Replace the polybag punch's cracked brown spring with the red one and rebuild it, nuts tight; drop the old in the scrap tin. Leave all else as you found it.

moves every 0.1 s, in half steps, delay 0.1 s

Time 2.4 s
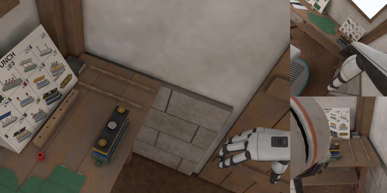C551 R606693336500600500405500530136t521485675i530648677m506649678r482650673l460647646e590610241

hold
R498500499 B500499503
B499495512
B498489524
B497484535
B496479546
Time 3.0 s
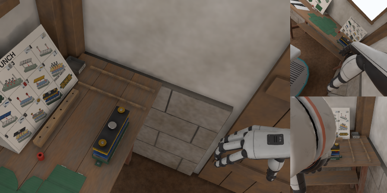C551 R602693338500600501403500525136t521484675i530648677m506649678r482650673l460647646e591610242

B496475555
B495472563
B495469569
B495467575
B495465577
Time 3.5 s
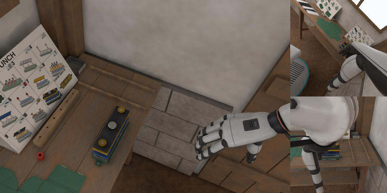C551 R587693348500600501400500502136t521484675i530648677m506649678r482650673l460647646e598610252

B495466576
B496467575
B496468573
B495470567
B495473561
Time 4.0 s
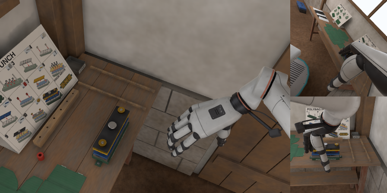C551 R566693355500600500403500474136t521484675i530648677m506649678r482650673l460647646e604610266

B496477552
B497481543
B498486532
B498491520
hold
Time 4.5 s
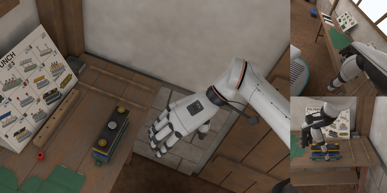C551 R553693356500600500409500458136t521484675i530648677m506649678r482650673l460647646e605610275

R501498498
hold
hold
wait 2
Ri501500500r500489502l500498501
Ri502500500m502500500r500447494l502472509
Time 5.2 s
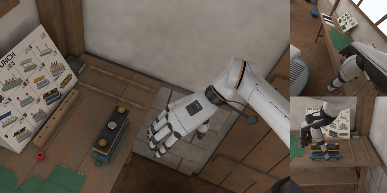C551 R553693356500600500409500458136t521484675i530648677m506649678r482649673l460647646e605610276

Ri503500500m503500500r502413457l508428497
Rr504430429l510415458
Rr502471435l506448433
Rr501496468l502486453
Rl500502479
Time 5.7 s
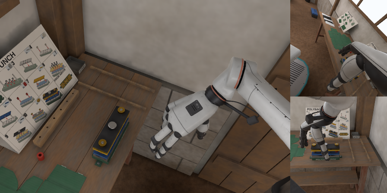C551 R553693356500600500409500458136t521484675i533648677m509649678r485557599l470553596e605610276

Rr500500497l501501494
R496500500500504500500t500505501i501492501m500494500l501501496
R487502501500512500500t500511501i501486501m500489500
R477506503500520500500t500512501i500487500m500488500
R469510506500528500500t500513500i500489500m500488500
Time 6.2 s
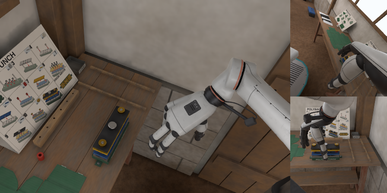C551 R551693356500600500407500464124t522493677i534636678m509640678r486557594l470556585e606610275

R464510508502534501500t500512500i500488500m500488500
R462510507502536501500t500512500i500488500m500488500
R463508505502536501500t500513500i500489500m500488500
R462508507504536502500t500511500i500488500m500488500
R462508507503536503500t500510500i500488500m500488500
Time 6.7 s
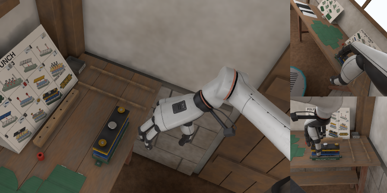C551 R541696358501600499400501495084t522513677i534617678m508620678r486557594l470556585e608610272

R462510507503538503500t500510500i500488500m500488500
R462512507504538502500t500510500i500488500m500488500
R462510507504536502500t500509500i500495500m500489500
R462508507504536502500t500509500i500496500m501495500
R462508507504536502500t500503499i500496499m500498499l500500499
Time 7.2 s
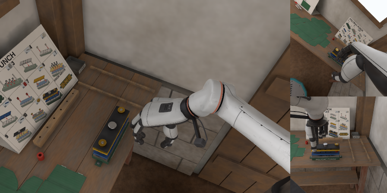C551 R531699361501600499404502529051t522529677i534601678m508601678r486557594l470556585e612611269

R462510507504536502500t501519496i499488498m500490497r500501497l500500497
R462510507504536502500t500502500i500501500m500499500r501500500l500499500
R462510507504536502500t500509499i500497500m500496500r500500499l501500499
R462510507504536502500t499493502i501506501m500504502r500500502l501500501
R462508507504534502500
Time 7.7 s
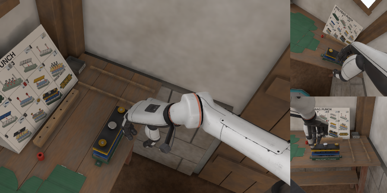C551 R521702363501600499420501560033t522541675i533595677m509596677r486557593l470556584e614611272

R462508507502534501500r500500501l500500501
R462510507502534501500i500501500m500501500
R462510507502534501500
R462508507503536499500
R459510508503536499500
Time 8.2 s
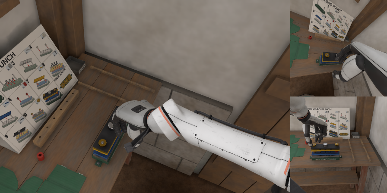C551 R510705365500600498444501583043t521534677i534599678m509599678r486557594l470556585e611610279

R459510508504536502500
R461510509502536501500
R462508507503536499500
R462510507503536499500
R462510507502534501500
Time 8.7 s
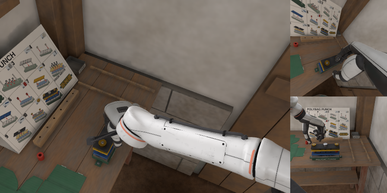C551 R499708368500600500476500597043t521534677i534599678m509599678r486557594l470556585e599609288

R464510506500532500500
R469508506501528498500
R478506506501520498500
R488504503500512500500
hold
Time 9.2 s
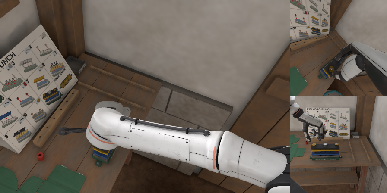C551 R491710370500600500502500600043t521534677i534599678m509599678r486557594l470556585e584612295

hold
R501498498
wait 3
R503498499
hold
hold
R499512493
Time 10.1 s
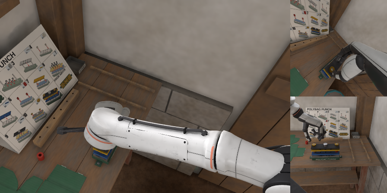C551 R491710370500600500503500600043t521534677i534599678m509599678r486557594l470556585e583612295

R497526488
R499534488500498500500
R500534491
R502528496
R501522498
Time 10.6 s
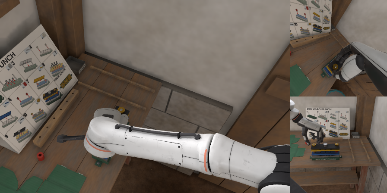C551 R490718368500600500502500600043t521534677i534599678m509599678r486557594l470556585e581612296

R503512499
hold
hold
Rt500503500i500498500m500497500
Rt500506500i500495500m500495500
Rm500495500
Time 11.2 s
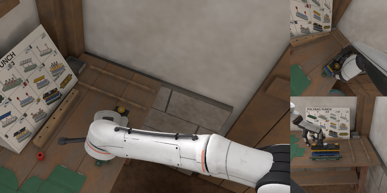C551 R490720368500600500502500600042t521535677i534598678m509598678r486557594l470556585e580613296

Rt500505500i500495500m500495500
Rt500504500i500495500m500495500
Rt500504500i500495500m500495500
Rt500504500i500495500m500495500
Rt500504500i500495500m500495500
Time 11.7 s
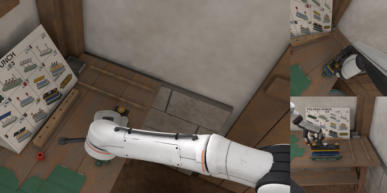C551 R490720368500600500502500600025t521543677i534590678m509590678r486557594l470556585e580613296

Rt500499500i500495500m500495500
Rt500501500i499499500m500499500
Rt501512496i499496498m500495497r500500498l501500498
Rt502523493i498492497m500491495r500500496l501500496
Rt503528490i498488495m499488494r500500496
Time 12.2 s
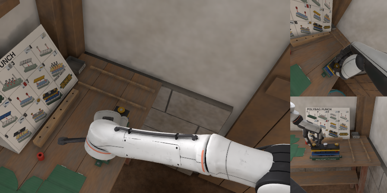C551 R490720368500600500502500600019t521546676i534586678m509585678r486557592l470556584e580613296

Rt503526491i498488496r500500496l501501496
Ri498488496r500500496l501501496
Rr500501496
Rr500501496l500501497
R500498500500494500500
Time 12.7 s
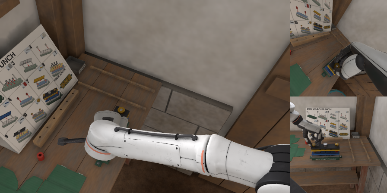C551 R490721368500600500502500600016t521547676i534585677m508585677r486557586l470557577e580613296

R500498500500460500500r499501496l500501497
R502498501500426500500
R502498501499426502500r499501497l500501497
R500498500501446503500
R500498500501460503500t501525491r500502498l500501499
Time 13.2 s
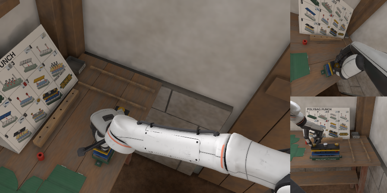C551 R490720368501600500457501590016t522547676i534585677m508584677r486558581l469559573e588611294

R501498498499464502500
R501498498499464502500
R500500500499464502500
R500500500499466502500
R500498500499468502500
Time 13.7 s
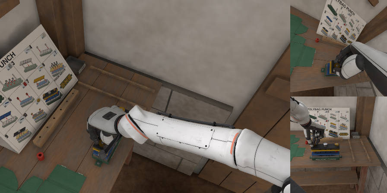C551 R490720368501600500428501570016t522547676i534585677m508584677r486560580l469559572e592610294

R498498499499468502500
R498500499499468502500
R499500497499468502500
R499498497497468501500
R498498499497466501500
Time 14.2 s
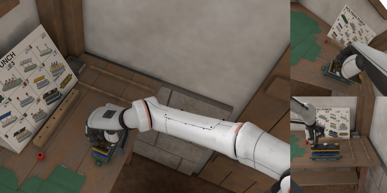C551 R491720368501600501411500545016t521547676i534585677m508584677r486560580l469559572e592610295

R499498497497460501500
R499498497499456502500
R497498497499452502500
R497498497497452501500
R497498497497442501500
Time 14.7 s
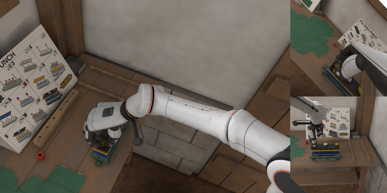C551 R491720368500600501400500506016t521547676i534584677m508584677r486560580l469559572e588612301

R497498497497428501500
R497498497497428501500
R497498497498456499500
R497498497496486498500
Rt500526491m501491496r500502499
